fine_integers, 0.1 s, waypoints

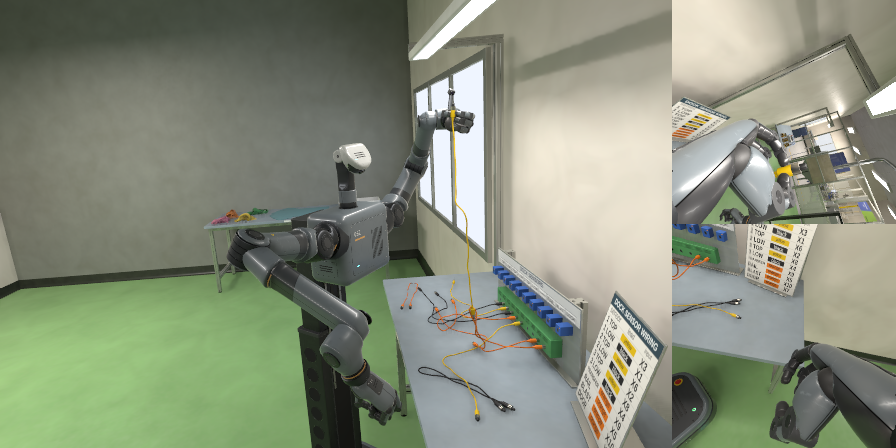R 422 -452 193, -38 17 -91, 89 34 -30, 12, tips 18 26 107, 26 66 109, 6 44 75, -13 40 67. L 410 81 866, 1 -99 14, -94 4 33, 2, tips 17 -32 108, 25 -55 109, 6 -45 63, -14 -43 56. Base. Camera 936 -1163 849, -62 76 -22, 78 62 -9
42234,-45229,19311,-15955,-22035,1159,1218,1757,2627,10746,2573,6626,10857,560,4363,7506,-1311,4038,6686,41017,8097,86616,12386,-8613,10138,160,1699,-3199,10775,2466,-5516,10937,560,-4504,6308,-1356,-4281,5612,0,0,0

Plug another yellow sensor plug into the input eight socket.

42295,-45091,19330,-15951,-22038,1183,1253,1752,2633,10744,2572,6667,10855,560,4372,7433,-1333,4044,6853,41042,8340,86602,12424,-8634,10096,30,1911,-3786,10608,2467,-4771,10472,560,-4512,6310,-1339,-4225,5662,0,0,-118
